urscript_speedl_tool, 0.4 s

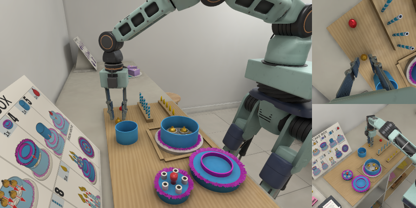R -150 336 652, 1 100 0, 100 -1 1, 35. Base. Camera 383, 1 40 91, 100 -2 0

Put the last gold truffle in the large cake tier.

speedl(in_tool([-0.001, 0.000, 0.033, 0.02, -0.01, 0.00]), a=5)
rq_move(189)
set_base([0.000, 0.000, 0.000])
